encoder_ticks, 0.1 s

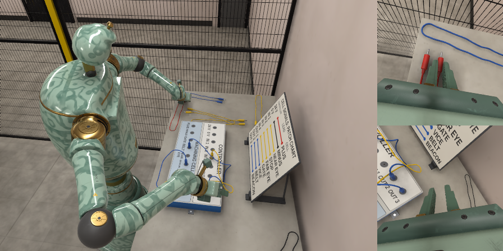R joints 81 83 -95 123 -144 45 -12, 478 -347 187, 68 18 -71, 66 -55 50, 22. L joints 41 60 -70 99 55 -106 154, 422 482 16, 21 64 -74, 95 -31 1, 11. Torso joints 408. Base. Camera 309 -888 1024, 7 74 -67, 99 -12 -2
2968,2993,967,3451,407,2556,1915,22,2517,2731,1253,3173,2674,845,3804,11,408,0,0,2048

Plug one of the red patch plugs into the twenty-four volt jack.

2968,2993,967,3451,408,2556,1915,22,2524,2735,1262,3190,2696,825,3807,0,408,0,0,2048
